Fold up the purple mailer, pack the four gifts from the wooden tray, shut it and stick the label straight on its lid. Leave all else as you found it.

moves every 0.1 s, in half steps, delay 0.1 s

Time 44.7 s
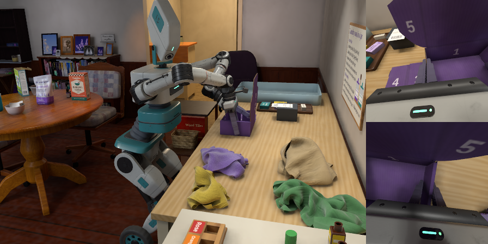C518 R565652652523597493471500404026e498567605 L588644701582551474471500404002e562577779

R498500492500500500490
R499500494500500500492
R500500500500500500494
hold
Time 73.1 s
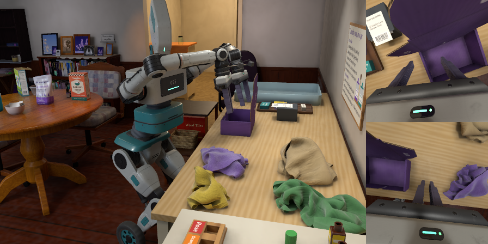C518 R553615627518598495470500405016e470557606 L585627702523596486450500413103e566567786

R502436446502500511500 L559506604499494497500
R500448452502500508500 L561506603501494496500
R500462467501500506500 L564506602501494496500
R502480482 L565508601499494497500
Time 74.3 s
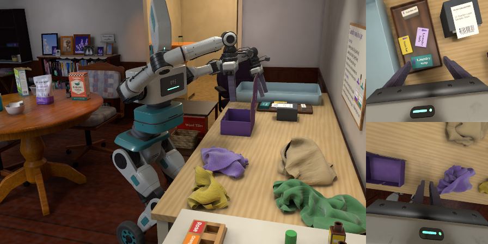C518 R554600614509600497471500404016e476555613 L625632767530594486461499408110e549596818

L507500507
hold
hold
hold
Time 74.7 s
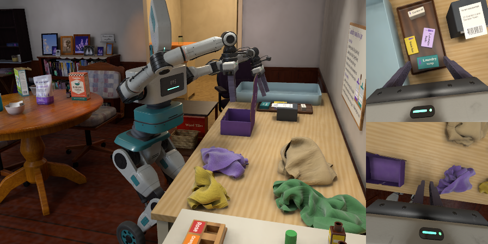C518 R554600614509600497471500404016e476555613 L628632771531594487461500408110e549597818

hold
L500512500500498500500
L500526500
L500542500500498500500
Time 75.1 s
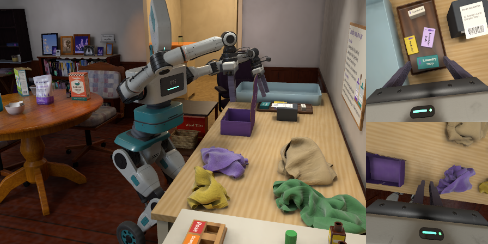C518 R554600614509600497471500404016e476555613 L628634771532594487462500407110e549597819

L500554500
L500558500500498500500
L500554500
L500548500
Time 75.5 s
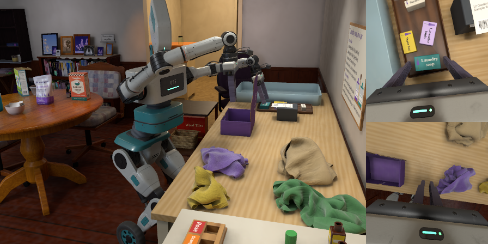C518 R554600614509600497471500404016e476555613 L628645771532594488463500407110e547599820

L500538500
L500520500
L500506500
hold
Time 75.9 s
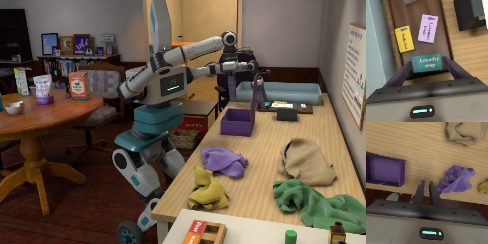C518 R554600614509600497471500404016e476555613 L628652771532594488463500407110e545600821

hold
L500498500500500500497
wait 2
L500500500
L500500500500500500497
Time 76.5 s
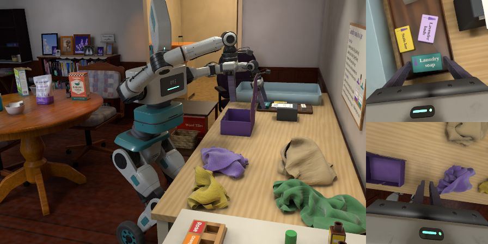C518 R554600614509600497471500404016e476555613 L628652771532594488463500407107e545600821

hold
L500500500500500500497
hold
L500500500500500500497
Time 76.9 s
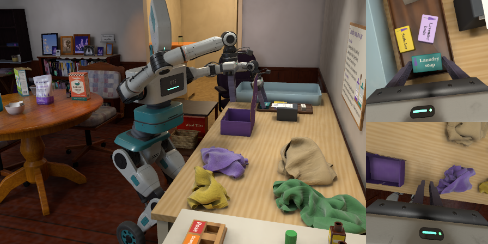C518 R554600614509600497471500404016e476555613 L628652771532594488463500407101e545600821

hold
L500500500500500500497
hold
L500500500500500500497
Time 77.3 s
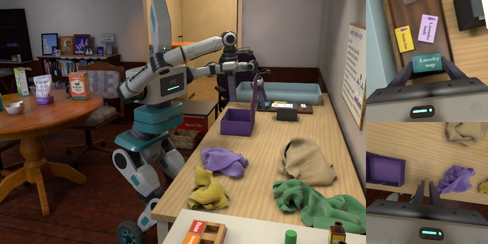C518 R554600614509600497471500404016e476555613 L628652771532594488463500407095e545600821

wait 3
L500482500
L500460500
L500434500
L498418496
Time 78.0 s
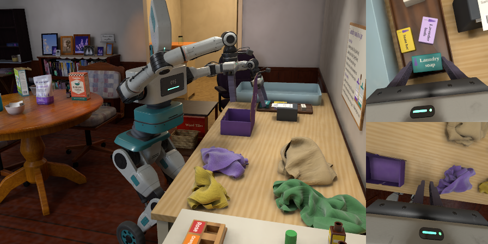C518 R554600614509600497471500404016e476555613 L628648771532594488463500407095e546600821

L487424484
L474440466
L453466440500498500500
L436486419
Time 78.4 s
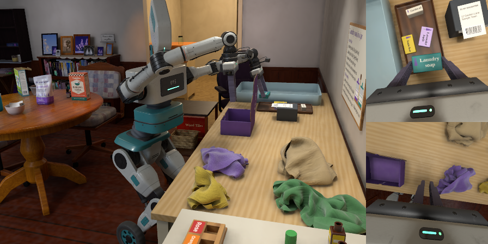C518 R554600614509600497471500404016e476555613 L625632767532594488463500407095e549596819

L427498408500498500500
L424500404
L424500404499498502500
L427500404499498502500e529458467
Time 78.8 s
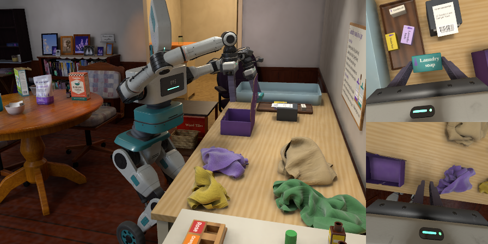C518 R554600614509600497471500404016e476555613 L610630748533594488465501406095e551594816

L429500400499498502500
L432498400
L433502398499498502500
L437500396
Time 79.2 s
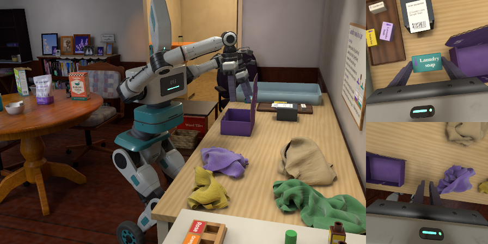C518 R554600614509600497471500404016e476555613 L594630727533594489467501406095e560583807

L441498394500498500500e540436404
L442500392499498502500e532436394
L444498393497498501500e522444390
L444500393497498501500e515454383
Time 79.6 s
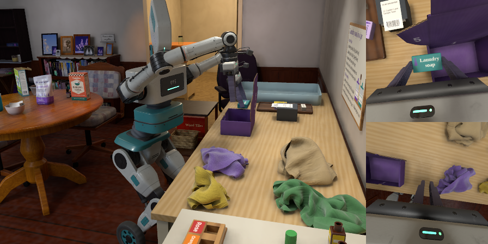C518 R554600614509600497471500404016e476555613 L581630704533594490469501405095e568569785

L445500391e507462377
L445500394499498502500e499470379
L456498414e492480404
L469498441498500499500
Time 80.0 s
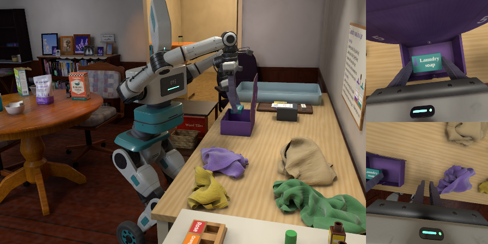C518 R554600614509600497471500404016e476555613 L568631681533594490471501404095e570561758

L487498470
L497498491
hold
hold
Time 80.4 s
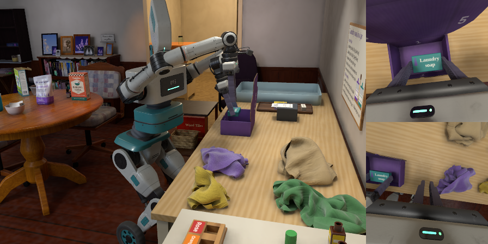C518 R554600614509600497471500404016e476555613 L564631672533594490471500404095e568559749

hold
hold
L500512500
L500528500
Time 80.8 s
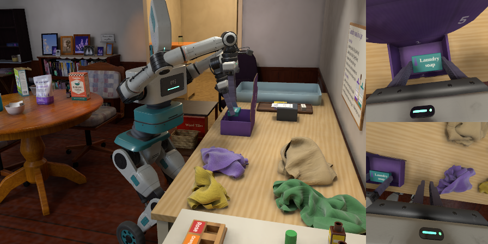C518 R554600614509600497471500404016e476555613 L564631672533594490471500404095e568559749

L500546500
L500558500
L499564502
L500562500
